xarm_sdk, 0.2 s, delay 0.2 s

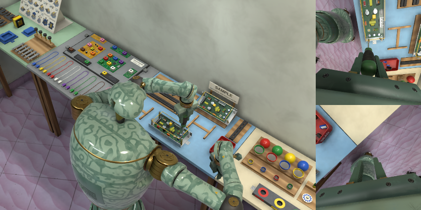R 332 -385 121, 1 0 -100, -47 -88 0, 28. L 432 -106 225, 0 -1 -100, 94 -35 0, 29. Base. Camera -557 -688 1602, 53 40 -75, 63 -78 2
right.set_servo_cartesian([331.9, -385.4, 121.2, -179.9, -0.8, -28.3])
right.set_gripper_position(219)
left.set_servo_cartesian([432.0, -106.2, 224.9, -180.0, 0.4, 69.3])
left.set_gripper_position(223)
base.move(0.0, 0.0, 0.0)

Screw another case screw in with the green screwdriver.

left.set_servo_cartesian([433.0, -106.4, 225.2, -179.5, 0.4, 124.7])
left.set_gripper_position(147)
base.move(0.0, 0.2, 0.0)
